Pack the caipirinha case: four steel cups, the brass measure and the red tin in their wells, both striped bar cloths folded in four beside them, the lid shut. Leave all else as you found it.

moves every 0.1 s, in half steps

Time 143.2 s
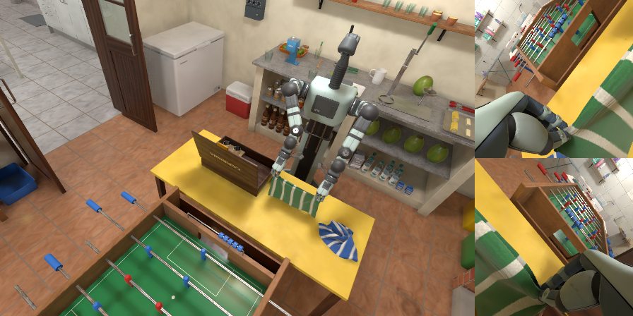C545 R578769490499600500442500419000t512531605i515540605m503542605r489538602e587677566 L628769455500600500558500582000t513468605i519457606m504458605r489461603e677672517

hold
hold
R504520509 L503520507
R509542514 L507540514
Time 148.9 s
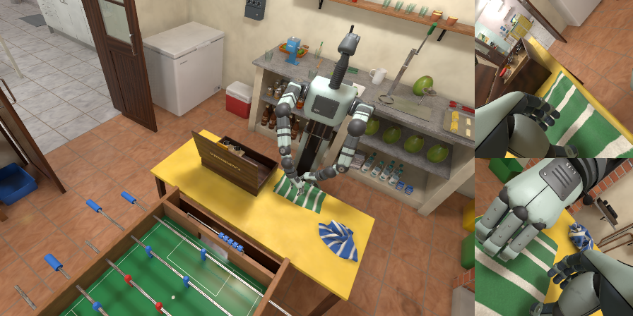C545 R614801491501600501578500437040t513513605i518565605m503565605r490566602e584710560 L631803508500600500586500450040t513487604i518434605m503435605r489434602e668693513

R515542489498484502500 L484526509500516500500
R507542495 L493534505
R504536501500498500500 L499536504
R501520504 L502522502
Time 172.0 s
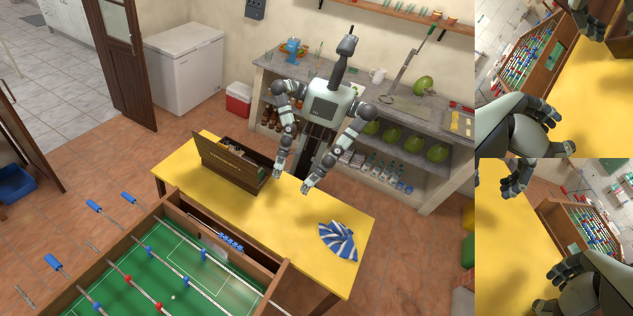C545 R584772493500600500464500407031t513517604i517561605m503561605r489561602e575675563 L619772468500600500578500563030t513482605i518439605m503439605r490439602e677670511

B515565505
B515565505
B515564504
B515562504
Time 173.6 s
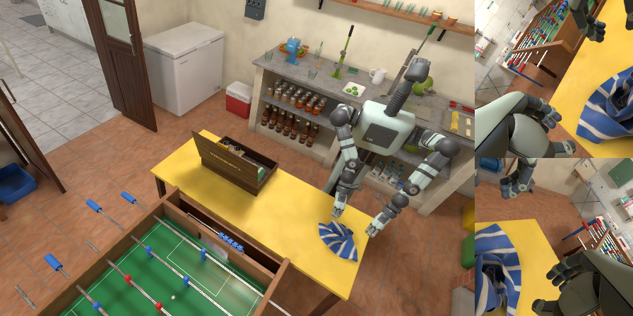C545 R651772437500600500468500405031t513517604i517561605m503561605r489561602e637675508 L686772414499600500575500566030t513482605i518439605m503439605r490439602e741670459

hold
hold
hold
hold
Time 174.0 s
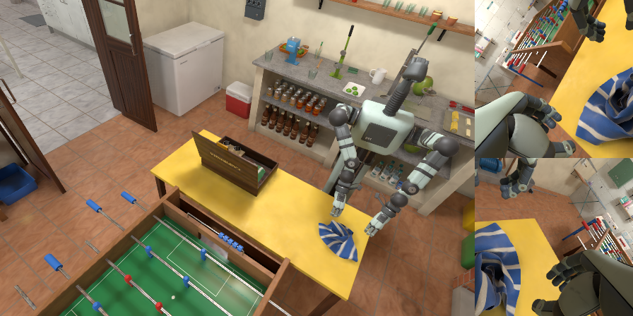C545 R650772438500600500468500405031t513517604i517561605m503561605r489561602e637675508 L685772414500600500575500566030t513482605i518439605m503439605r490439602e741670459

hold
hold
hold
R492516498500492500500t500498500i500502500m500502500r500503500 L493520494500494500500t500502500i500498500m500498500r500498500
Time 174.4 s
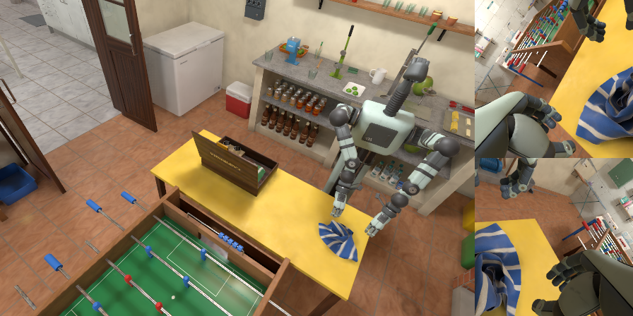C545 R650772438500600500468500405031t513517604i517561605m503561605r489561602e638675508 L685772414500600500575500566030t513482605i518439605m503439605r490439602e741670459

R483536494500482500500t500495500i500505500m500505500r500505500 L487544485500488500500t500506500i500494500m500494500r500495500
R479558494500474500500t500496500 L479566475500482500500t500509500i500491500m500491500r500491500
R481568494500468500500t500497500 L472578468498476500500t500509500i500492500m500492500r500492500
R484564497500466500500 L468580467498476500500
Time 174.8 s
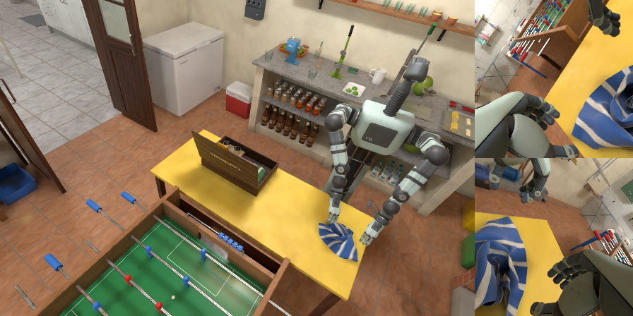C545 R646784436500600500486500401039t512514604i517565605m503566605r489566602e633684506 L681786408500600500565500576045t513489605i518432605m503431605r490431602e734684456

R490550500498466500500 L472572470500480500500
R492538498498464500500 L483564482500486500500t500501500
R493530496500464500500 L493554494
R493524496500466500500 L500544498498498502500
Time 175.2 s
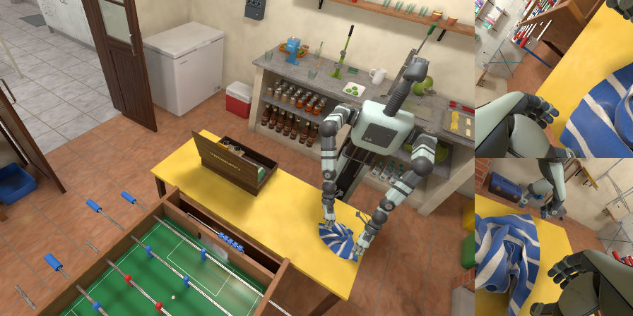C545 R643794435500600500513500401040t512513604i517566605m503566605r489566602e630693506 L677801404501600500557499582050t513492605i518430605m503430605r490429602e728700456

R493522494500470500500 L502534500
R495530495500478500500 L502518502
R498540500500488500500 L502504502
R500540502
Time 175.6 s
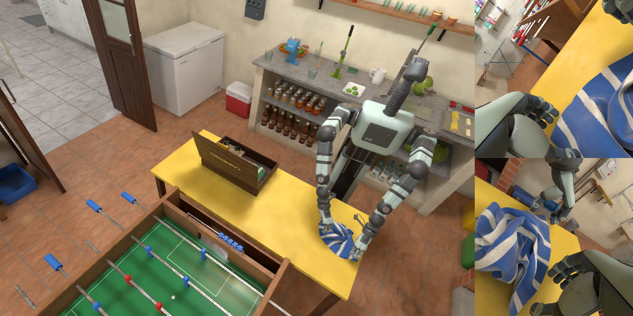C545 R642801434500600500530500405040t512513604i517566605m503566605r489566602e630701505 L677806403500600500557500582050t513492605i518430605m503430605r490429602e727705456

R502534502
R504518501498500500500
hold
R502498502
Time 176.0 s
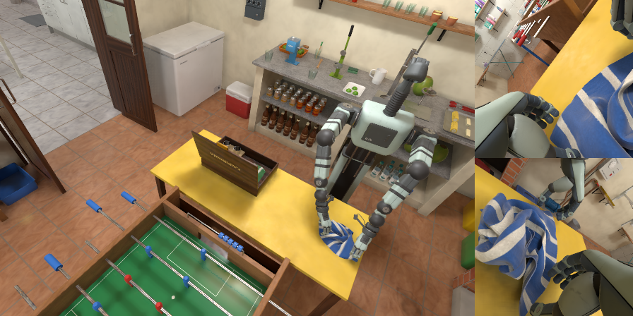C545 R642806434500600500530500405040t512513604i517566605m503566605r489566602e630705504 L677806403500600500557500582050t513492605i518430605m503430605r490429602e727705456

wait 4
R502496502
hold
hold
hold
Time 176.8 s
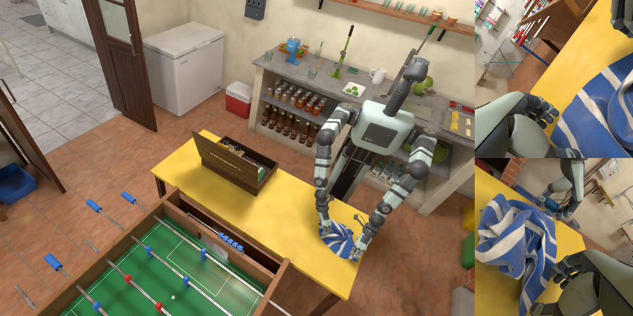C545 R642806434500600500530500405040t512513604i517566605m503566605r489566602e630705504 L677806403500600500557500582050t513492605i518430605m503430605r490429602e727705456

R502502498500508500500 L502502502
R503508496500516500500 L501506504
R503512495500522500500 L503512507
R503516495500522500500 L503518507
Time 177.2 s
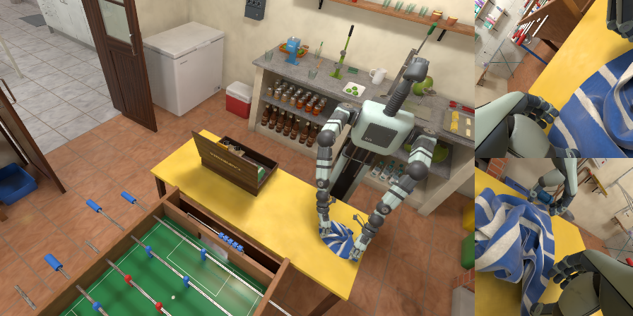C545 R642808432500600500518500402040t512513604i517566605m503566605r489566602e631706503 L677808404500600500557500582050t513492605i518430605m503430605r490429602e727706456

R502524498500514500500 L501526506
R502528500 L501528504
R502518500 L502518502
hold
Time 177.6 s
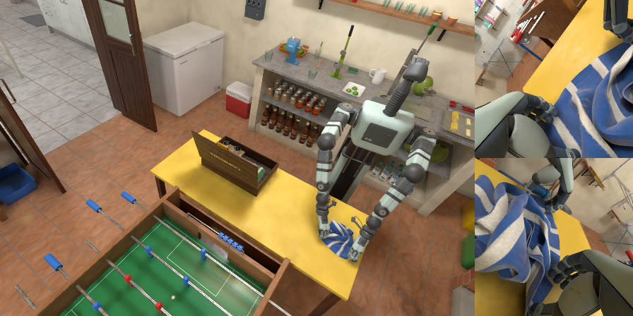C545 R642813432500600500514500401040t512513604i517566605m503566605r489566602e633711502 L677813404500600500557500582050t513492605i518430605m503430605r490429602e727711456

hold
hold
hold
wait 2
R502502502 L502502502
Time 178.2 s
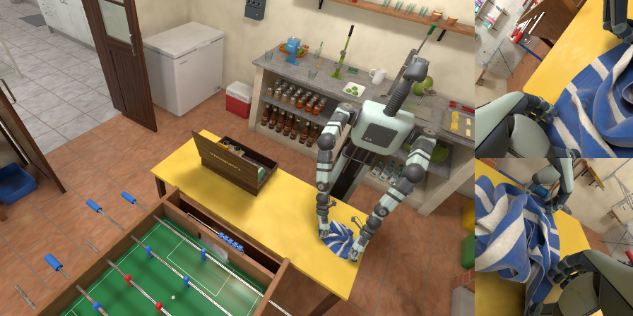C545 R642813432500600500514500401040t512513604i517566605m503566605r489566602e633711502 L677813404500600500557500582050t513492605i518430605m503430605r490429602e727712456

R502504502 L502504502
R502506502 L502506502
R502506502 L502506502
R501506504m500500501 L502506502
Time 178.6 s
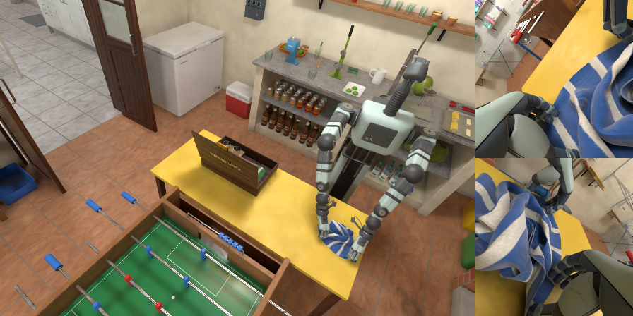C545 R642814432500600500514500401040t512513604i517566605m503566605r489566602e633712502 L677814404500600499557500582050t513493605i518430605m503430605r490429602e727713456

R502508502 L502508502
Lt500499500
Ri501500500
hold
Rt501501500 Lt500498500
Rt501502500i500498500m500499500r500498500 Lt500497500i500502500m500502500r500502500
R501506504t500505500i500495500m500496500r500495500 Lt500494500i500505500m500505500r500505500
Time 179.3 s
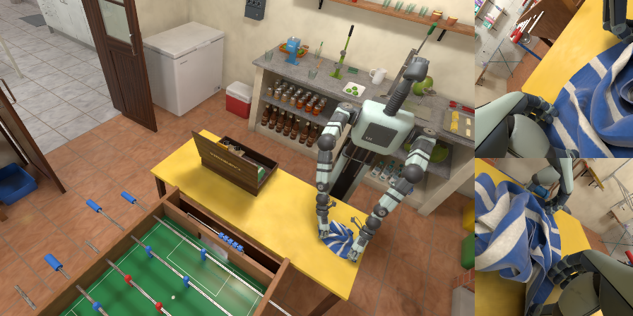C545 R642814432500600499514499401040t512512604i518565605m503565605r489566602e633712502 L677814404500600500557500582050t512493604i518430605m503430605r490429602e727714456

hold
Rt500505500i500495500m500496500r500495500 L504506503i500505500m500505500r500505500
Rt500505500i500495500m500496500r500495500 Li500505500m500505500r500505500
Rm500496500r500495500 Lt501495500i500505500m500505500r500505500
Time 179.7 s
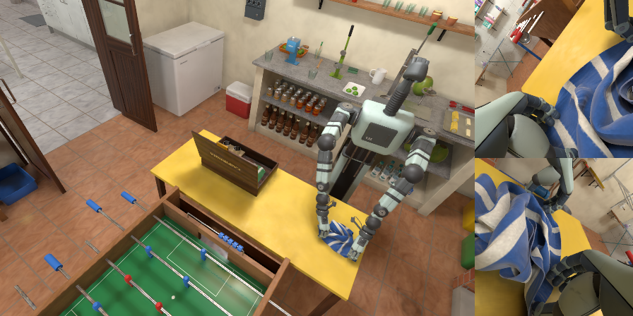C545 R642814432500600500514499401032t512515604i518560605m503560605r489559602e633712502 L677814404500600500557500582043t512491604i518435605m503436605r490435602e727713456

Rt501505500i500495500m500496500r500495500 Lt500495500i500505500m500505500r500505500
Rt501505500i500495500m500496500r500495500 Lt500494500i500505500m500505500r500505500
Rt501505500i500495500m500496500r500495500 Li500505500m500505500r500505500
Rt500506500i500495500m500496500r500495500 Lt501494500i500505500m500505500r500505500
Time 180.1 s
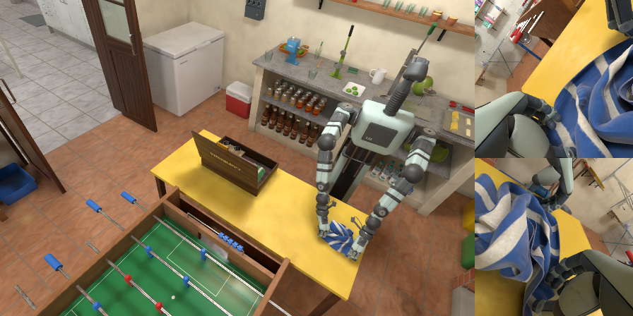C545 R642814432500600500514500401024t512518605i518554605m503556605r489553602e633712502 L677814404500600500557500582035t512489604i518441605m503442605r490442602e727713456

Rt500506500i500495500m500496500r500495500 Lt501494500i500505500m500505500r500505500
R500504502t500506500i500495500m500496501r500495500 Lt501494500i500505500m500505500r500505500
Rt501507500i500495500m500496501r500495500 Lt501494500i500505500m500505500r500505500
R500506502t501507500i500495500m500495500r500495500 Lt500494500i500506500m500505500r500505500
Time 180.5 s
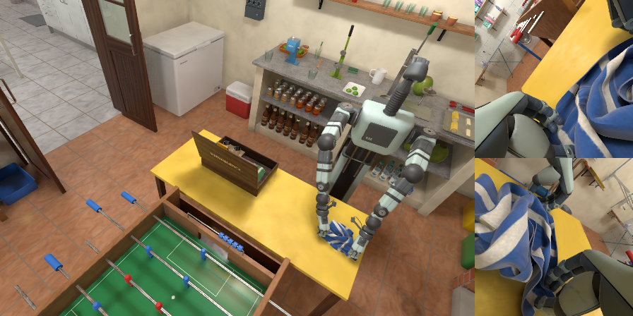C545 R642814432500600500514500401014t512523605i518549606m503551605r489547602e633712502 L677814404500600500557500582027t512487605i518447606m503448605r490448602e727713456

R501506504t500507500i500494500m500495500r500495500 Lt500493500i500506500m500505500r500505500
R501506504t500507500i500494500m500495500r500495500 Lt500493500i500506500m500505500r500505500
Rt500507499i500494499m500495500r500494500 Lt501492500i500506500m500505500r500505500
Rt500508499i500493498m500494500 Lt501492500i500506500m500505500r500505500
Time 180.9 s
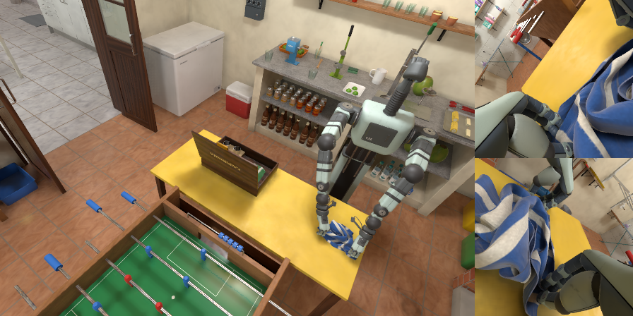C545 R642814432500600500514500401003t512529605i518543606m503545606r489541603e633712502 L677814404500600500557500582017t512483605i518453606m503454605r490454602e727713456

Rt500508499m500494499 L502506500t501492500i500507499m500505500r500505500
Rt500503499m500494499 Lt501491500i500507498m500506500r500505500
Rt501509498m500497499 Lt500491499m500506499r500505500
R499506504t502516495i498492497m501495498 Lt500491499m500504500
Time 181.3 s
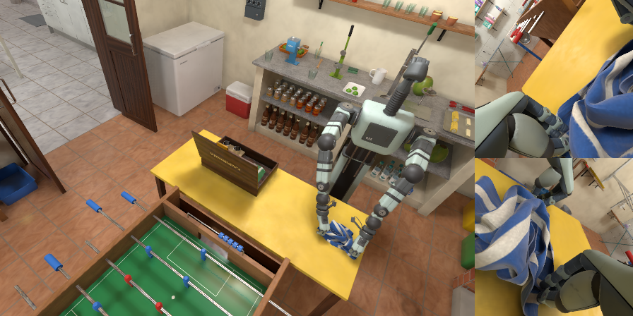C545 R642814432500600499514499401000t512529606i519541605m503541606r489538602e633712502 L677814404500600500557500582004t512477605i518460605m503460605r489460602e727713456

Rt502522492i498489495m501494497 Lm500501499
Rt502522492 Lt501488497i499505498m501502499
L504506503t502482494i498508496m501504497
Ri495492497 Lt502481494i498509496m501505498
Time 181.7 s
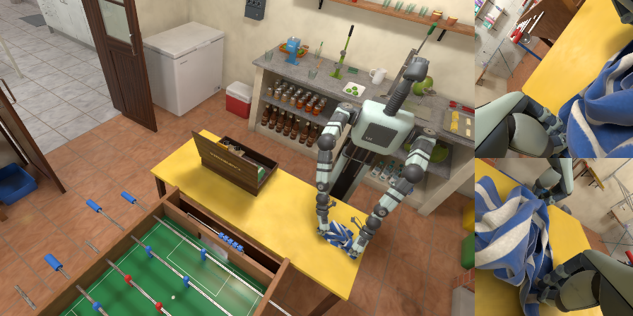C545 R642814432500600500514499401000t513530606i522539604m504542606r489538602e633712502 L677814404500600500557500582000t512473605i517461604m504461605r490462602e727713456

Li499509496m500506497
hold
Ri497492496
Lt503482494
hold
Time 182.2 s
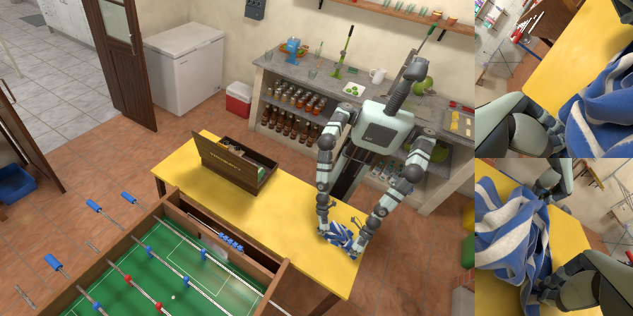C545 R642814432500600499514499401000t512530606i520538604m503542606r489538602e633712502 L676814404500600499557500582000t511473605i515461604m502462605r490462602e727713456

hold
R503478505500498502500 L503480507
R503446507499496504500 L502452511498502502500
R503414505497492504500 L500424512495502503500
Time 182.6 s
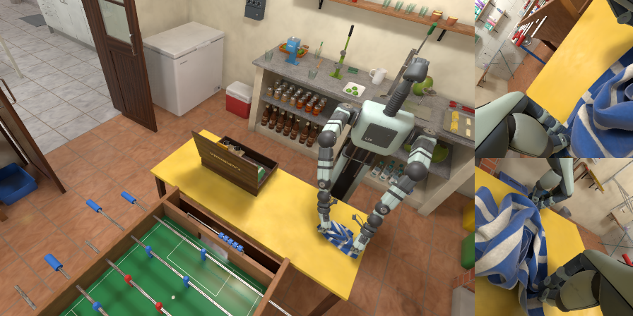C545 R642806432499600499516499401000t512531605i520538604m504541606r489538602e632706503 L676808405499600499557502582000t511472605i515461604m502462605r490462602e727707456

R506396509495490503500 L502408519495504503500
R506386509495490503500 L500400518495504503500
R503388507497488505500 L497402516495504505500
R494392501497488505500 L490404510495504505500
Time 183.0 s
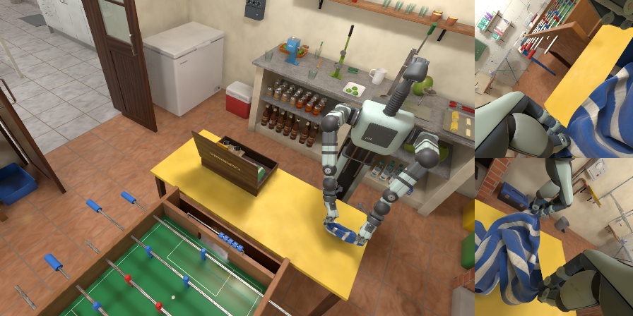C545 R643781433495600495525496403000t512531605i520538604m504541606r489538602e631686507 L675786409496600494560507580000t511472605i515461604m502462605r490462602e729687458

R484396497494488507500e493438533 L483408505493504505500
R471398494492488507500 L472410498491504504500
R459402491490488508500 L462414494491504504500
R449408487490490508500 L453418488491504506500
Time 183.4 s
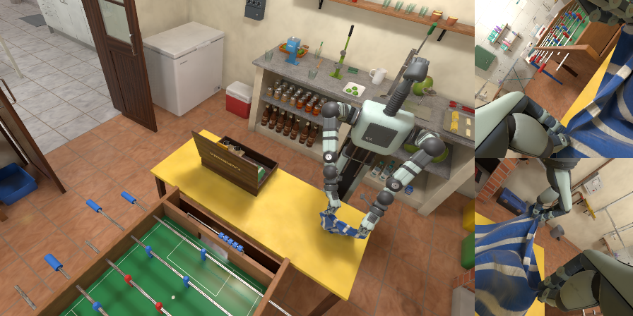C545 R635759431490599488534492406000t512531605i520538604m504541606r489538602e629672516 L667766408492599488562515577000t511472605i515461604m502462605r490462602e730675463

R444410484490488508500 L450420484488504508500
R441416481492488511500 L449424481486504507500
R439414481489488512500 L447424479486504507500
R438414483490490510500 L447424479488504508500
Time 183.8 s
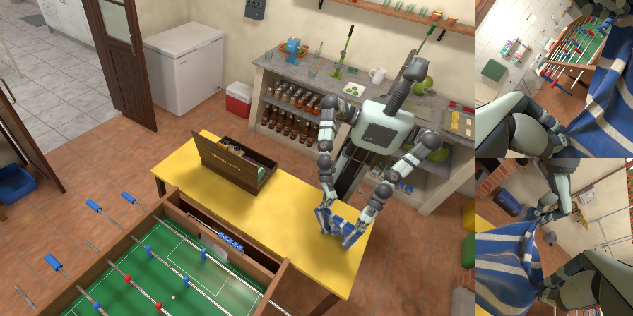C545 R621740427484597480543488410000t512531605i520538604m504541606r489538602e628667522 L655749402486597479563525573000t511472605i515461604m502462605r490462602e727671467

R440414483490490510500 L449424481488504508500
R444418484490490510500 L452426484488504508500
R450424485490490508500 L456432485488502508500
R461444490492492507500 L466448487491502506500
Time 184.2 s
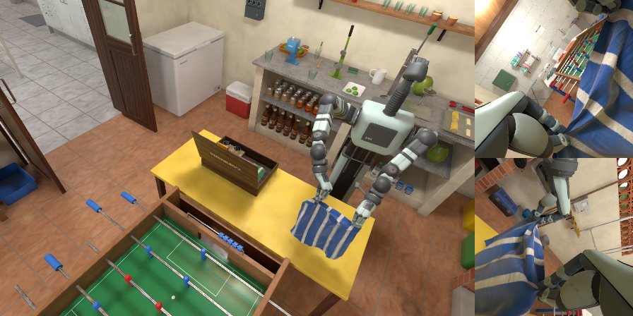C545 R608723423480594471550485415000t512531605i520538604m504541606r489538602e627666524 L644733398480594471563535569000t511472605i515461604m502462605r490462602e724671470

R473460492495494505500 L477464491493502503500
R489478496 L493482496
R500492500500500502500
L506498501500500502500
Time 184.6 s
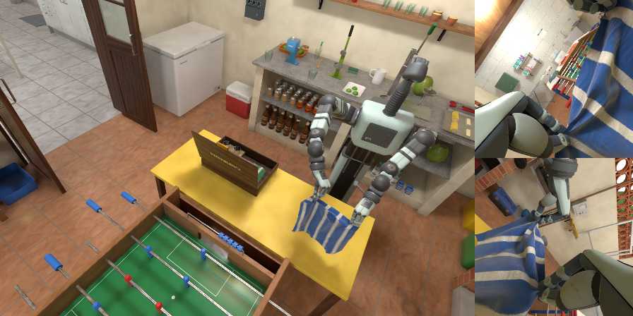C545 R605719422479593470552485416000t512531605i520538604m504541606r489538602e626667523 L642730397479593470563536568000t511472605i515461604m502462605r490462602e722672471

hold
L504500503
hold
hold
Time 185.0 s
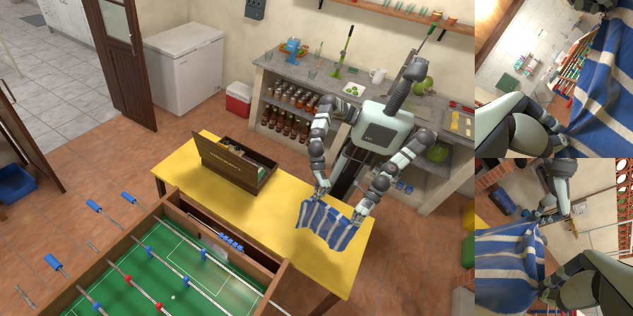C545 R605719422478593470552485416000t512531605i520538604m504541606r489538602e626667523 L641730397479593470563537568000t511472605i515461604m502462605r490462602e722673471

hold
R506500501
hold
hold
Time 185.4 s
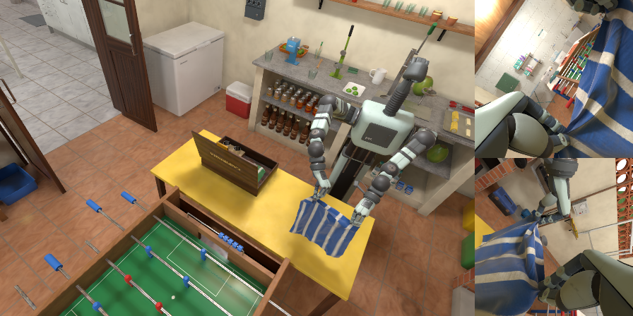C545 R606720422478593470552485416000t512531605i520538604m504541606r489538602e626667523 L642730397479593470563537568000t511472605i515461604m502462605r490462602e722673471

hold
hold
hold
hold
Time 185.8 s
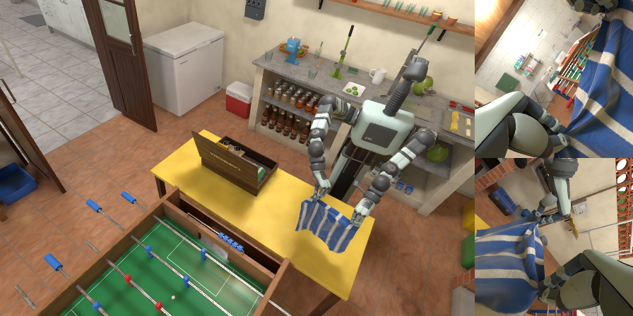C545 R605720422478593470552485416000t512531605i520538604m504541606r489538602e626667523 L641730397479593470563537568000t511472605i515461604m502462605r490462602e722673471

hold
hold
hold
hold
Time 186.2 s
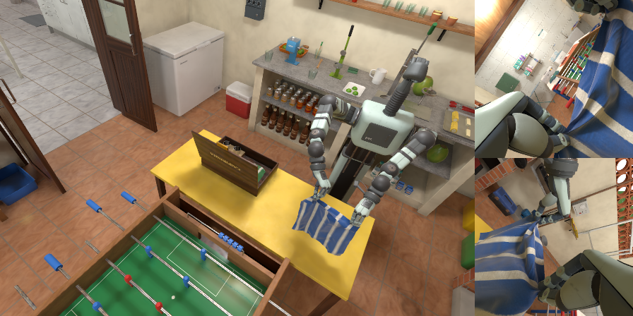C545 R606720422478593470552485416000t512531605i520538604m504541606r489538602e626667523 L642730397479593470563537568000t511472605i515461604m502462605r490462602e722673471

hold
hold
hold
hold
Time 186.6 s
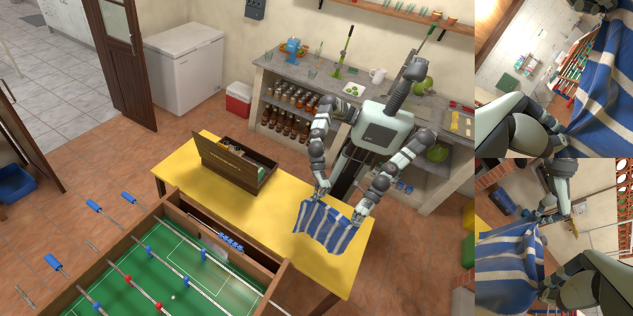C545 R605720422478593470552485416000t512531605i520538604m504541606r489538602e626667523 L641730397479593470563537568000t511472605i515461604m502462605r490462602e722673471

hold
hold
hold
hold
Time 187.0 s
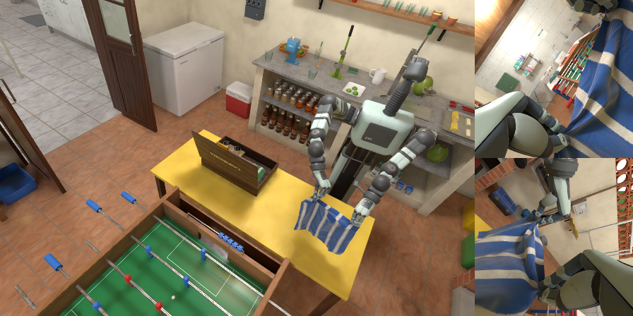C545 R605720422478593470552485416000t512531605i520538604m504541606r489538602e626667523 L641730397479593470563537568000t511472605i515461604m502462605r490462602e722673471

hold
hold
hold
hold
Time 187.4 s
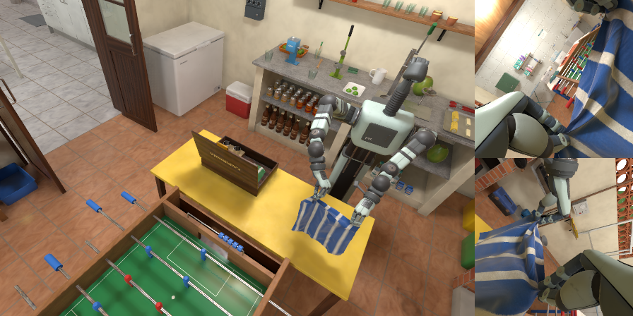C545 R605720422478593470552485416000t512531605i520538604m504541606r489538602e626667523 L641730397479593470563537568000t511472605i515461604m502462605r490462602e722673471

hold
hold
hold
hold
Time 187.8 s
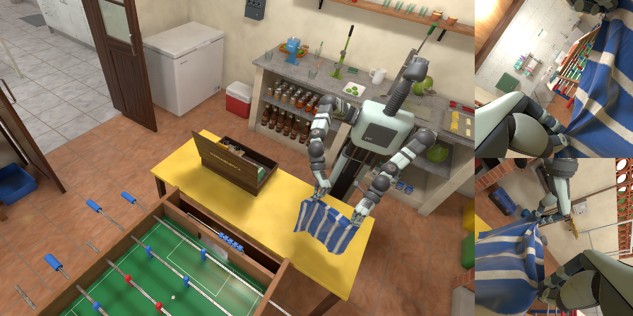C545 R605720422478593470552485416000t512531605i520538604m504541606r489538602e626667523 L641730397479593470563537568000t511472605i515461604m502462605r490462602e722673471

hold
hold
hold
hold
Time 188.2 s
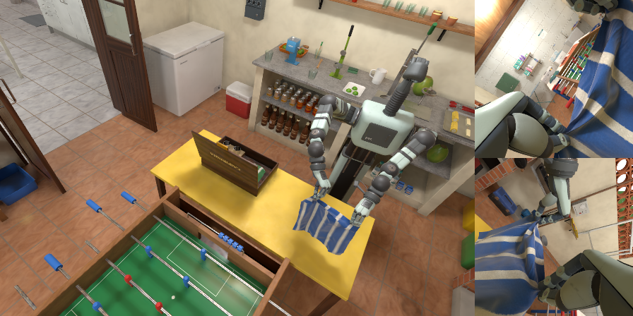C545 R605720422478593470552485416000t512531605i520538604m504541606r489538602e626667523 L641730397479593470563537568000t511472605i515461604m502462605r490462602e722673471

hold
hold
hold
hold
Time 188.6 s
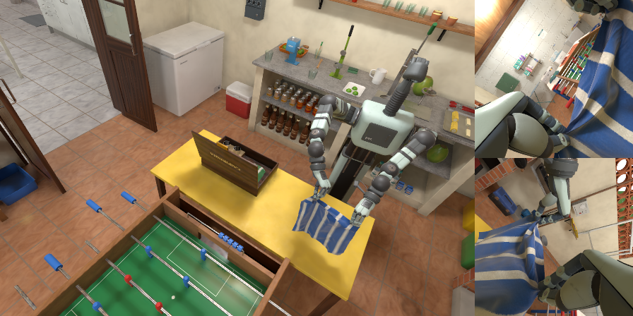C545 R605720422478593470552485416000t512531605i520538604m504541606r489538602e626667523 L641730397479593470563537568000t511472605i515461604m502462605r490462602e722673471

hold
hold
hold
hold
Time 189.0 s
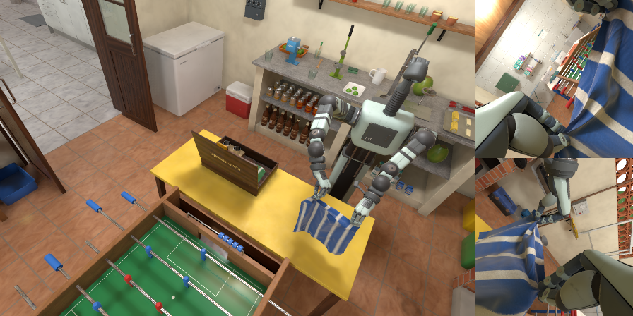C545 R605720422478593470552485416000t512531605i520538604m504541606r489538602e626667523 L641730397479593470563537568000t511472605i515461604m502462605r490462602e722673471

hold
hold
hold
hold
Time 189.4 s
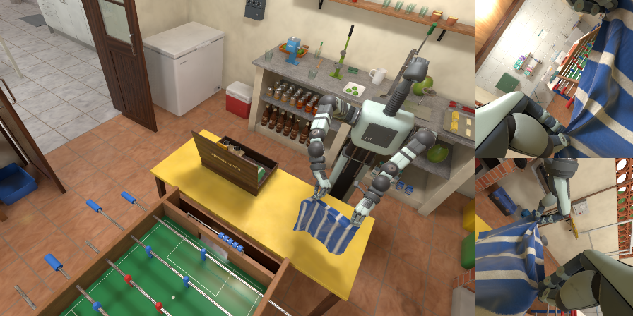C545 R605720422478593470552485416000t512531605i520538604m504541606r489538602e626667523 L641730397479593470563537568000t511472605i515461604m502462605r490462602e722673471

hold
hold
hold
hold
hold
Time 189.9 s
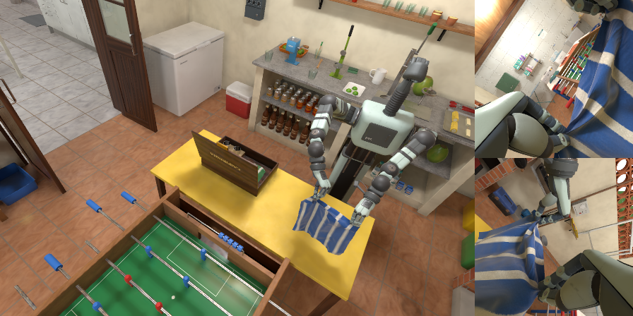C545 R605720422478593470552485416000t512531605i520538604m504541606r489538602e626667523 L641730397479593470563537568000t511472605i515461604m502462605r490462602e722673471

hold
hold
hold
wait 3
R507524508 L509526508
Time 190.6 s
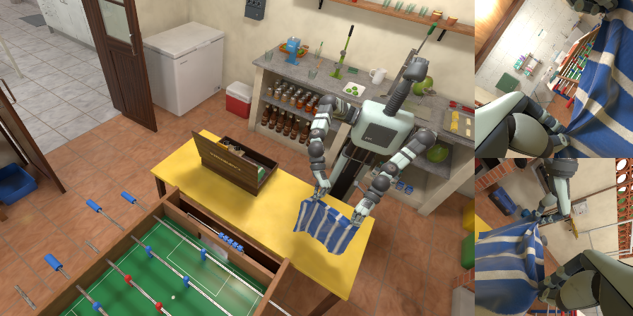C545 R605720422478593470552485416000t512531605i520538604m504541606r489538602e626667523 L641730397479593470563537568000t511472605i515461604m502462605r490462602e722673471

R513550517 L515552515
R524564534503498496500 L526564530502500498500
R535568550505498495500 L536566544505500495500
R541566560507500495500e485496523 L543564556508500493500
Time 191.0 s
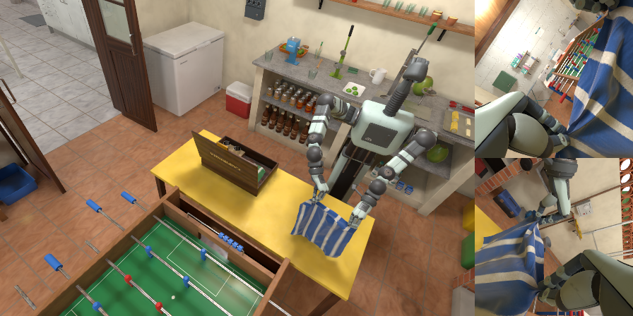C545 R610734429481594472552485416000t512531605i520538604m504541606r489538602e624666526 L646744403481594471564534569000t511472605i515461604m502462605r490462602e723672471

R544560562509500496500e487498522 L545560560509500494500
R546560565509500494500 L545558560509500494500
R546562563509500494500 L545560558509500494500
R544562562509500494500 L545560558509500494500e506504489
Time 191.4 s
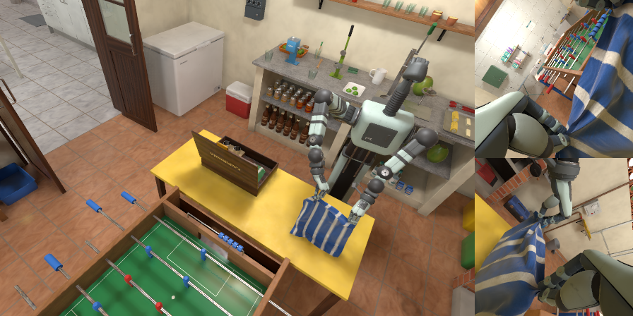C545 R619748443485596478552489415000t512531605i520538604m504541606r489538602e621665532 L655758417485596478565526571000t511472605i515461604m502462605r490462602e724670471

R542562562509500494500 L543560558509500494500e515512477
R544564562509500494500 L543562560509500494500e511518478
R544562562509500494500 L543560560509500494500
R544560562509500494500 L543558560509500494500
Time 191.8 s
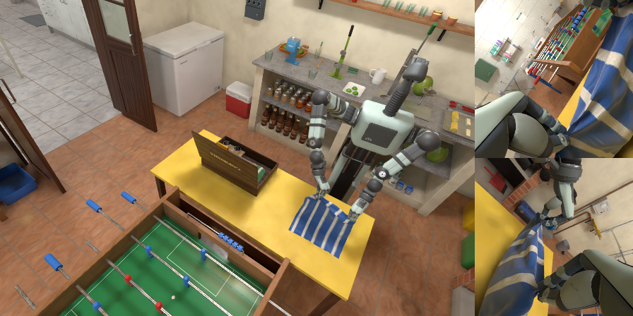C545 R629762456489598485551492414000t512531605i520538604m504541606r489538602e619667534 L664772430490598485566518572000t511472605i515461604m502462605r490462602e726672468

R544560562509500494500 L543558560509500494500
R544562562509500494500 L543560560509500494500
R542562562509500494500 L543560560509500494500
R542562562509500494500 L543560558509500494500e501542476
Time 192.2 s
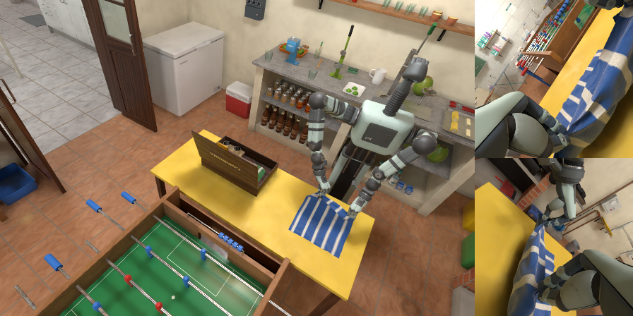C545 R638776470494599492551496414000t512531605i520538604m504541606r489538602e616672533 L673785443494599492567510573000t511472605i515461604m502462605r490462602e723677467

R544562562509500494500 L543560560509500494500e504550470
R545562560509500494500 L541558558509500494500
R544562562509500494500 L542556556509500494500
R540560562509500494500 L535548550508500493500
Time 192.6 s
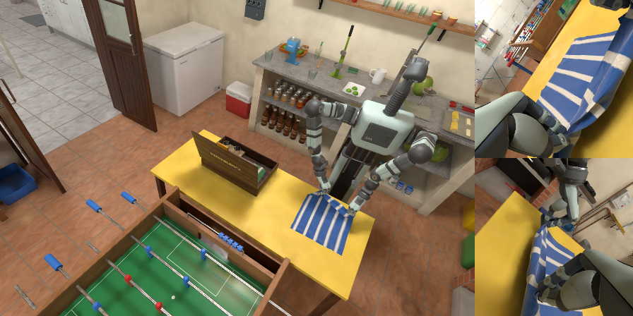C545 R648791484499600499551500414000t512531605i520538604m504541606r489538602e613681530 L682799456499600499568501574000t511472605i515461604m502462605r490462602e723686463

R539556557507500495500 L528538543507500495500e498538489
R540554555505500497500 L524530534507500495500e513538478
R538552551505500497500 L523524527507500497500e512530482
R534546544505500495500 L519522524505500497500
